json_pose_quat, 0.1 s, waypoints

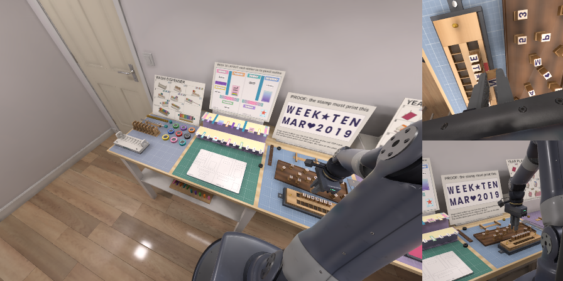R 442 -156 80, 1 -1 -100, 100 8 1, 14. Base. Camera 16 181 686, 65 24 -72, 35 -94 0
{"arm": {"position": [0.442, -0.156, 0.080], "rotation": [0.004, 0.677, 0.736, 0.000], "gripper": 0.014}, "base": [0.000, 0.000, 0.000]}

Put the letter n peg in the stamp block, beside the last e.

{"arm": {"position": [0.418, -0.109, 0.077], "rotation": [0.000, 0.712, 0.702, 0.002], "gripper": 0.000}}
